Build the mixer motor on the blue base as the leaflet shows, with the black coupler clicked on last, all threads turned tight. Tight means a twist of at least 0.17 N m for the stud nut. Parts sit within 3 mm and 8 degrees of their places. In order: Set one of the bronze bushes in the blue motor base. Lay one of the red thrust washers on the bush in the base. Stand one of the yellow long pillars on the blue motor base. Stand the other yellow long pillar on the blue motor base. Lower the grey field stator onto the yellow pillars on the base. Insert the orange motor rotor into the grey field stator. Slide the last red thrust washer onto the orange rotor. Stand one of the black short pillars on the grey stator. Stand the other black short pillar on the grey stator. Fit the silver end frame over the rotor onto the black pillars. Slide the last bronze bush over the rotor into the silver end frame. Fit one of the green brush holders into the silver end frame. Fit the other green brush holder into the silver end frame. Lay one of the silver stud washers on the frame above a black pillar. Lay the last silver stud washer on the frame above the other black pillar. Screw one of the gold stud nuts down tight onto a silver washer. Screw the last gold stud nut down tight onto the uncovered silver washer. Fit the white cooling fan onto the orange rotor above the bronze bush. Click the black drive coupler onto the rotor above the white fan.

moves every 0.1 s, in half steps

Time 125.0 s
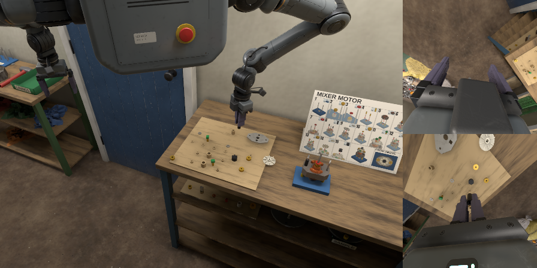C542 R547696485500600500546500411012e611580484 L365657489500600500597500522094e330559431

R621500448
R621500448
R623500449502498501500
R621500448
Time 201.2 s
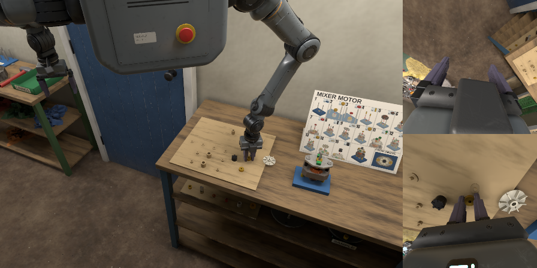C542 R558747484500600500599500511022e592608488 L365657489500600500597500522094e330559432

R500484500
R503464499
R517440496500494500500
R532422485500488500500
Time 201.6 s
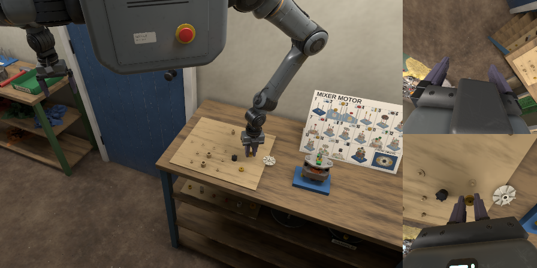C542 R560737483500600500599500514022e597602488 L365657489500600500597500522094e330559432

R563422467500478500500
R591430453500466500500
R604434445500460500500
R606436446499460502500
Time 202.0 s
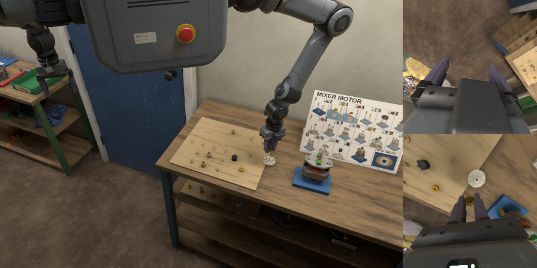C542 R580721473500600500592500539022e610584483 L365657489500600500597500522094e330559431

R607436444499460502500
R607436444500460500500
R602438447500462500500
R595444452500464500500
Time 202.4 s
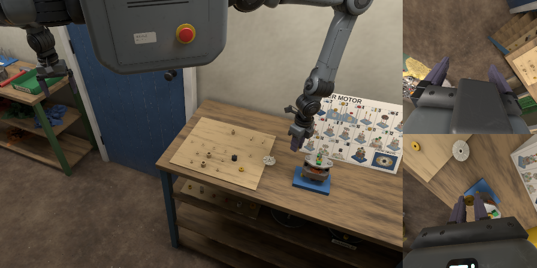C542 R603707460500600500576500565022e617566476 L365657489500600500597500522094e330559431

R581464460500470500500
R560490470500476500500
R531514482500486500500
R512526492
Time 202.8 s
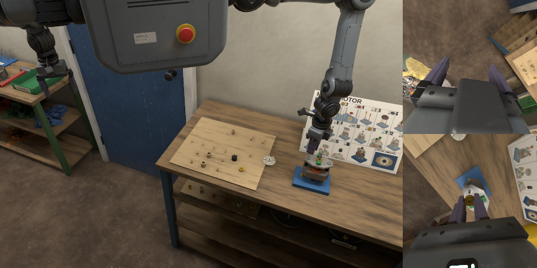C542 R614706455500600500566500575022e618563475 L365657489500600500597500522094e330559432

R503520499
hold
hold
hold
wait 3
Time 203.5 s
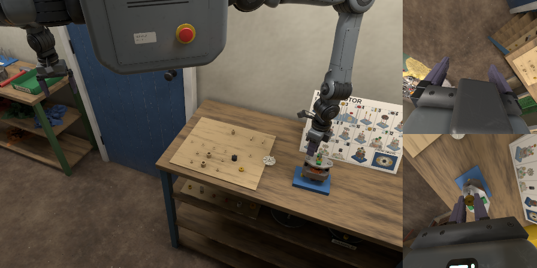C542 R614708455500600500566500575022e617565475 L365657489500600500597500522094e330559432

R497508501500472500500
R496516505501446498500
R494522504501440498500
R497524501500444500500
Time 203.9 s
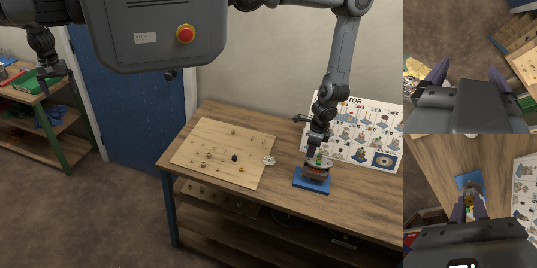C542 R614711455501600500539500592022e617568475 L365657489500600500597500522094e330559432

R500522500500464500500
R500516500
R500508500
hold
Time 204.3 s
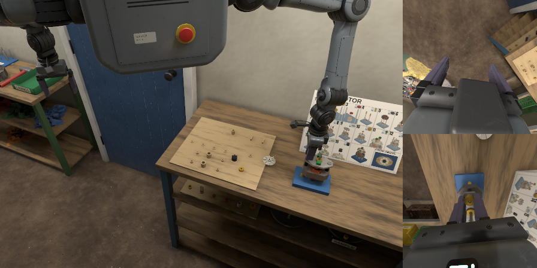C542 R613714456501600500524500597022e616572476 L365657489500600500597500522094e330559432

hold
R501504498500550500500
R501504498500600500500
R501504498500616500500e498502506
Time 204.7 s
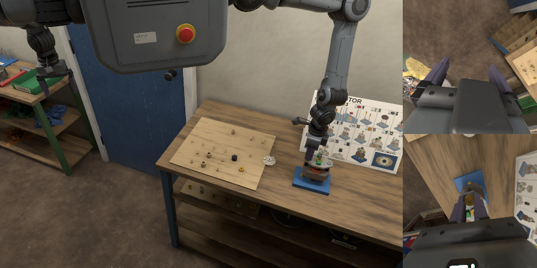C542 R613714455501600500557500582022e616572476 L365657489500600500597500522094e330559432

R501504498500618500500
R498504499500620500500
R498504499500618500500
R498504499500618500500
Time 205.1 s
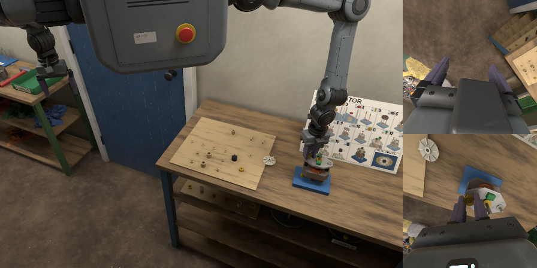C542 R613714455500600500600500507022e616572476 L365657489500600500597500522094e330559432

R498504499500618500500
R500504500500620500500
R500504500500620500500
R500504500500618500500
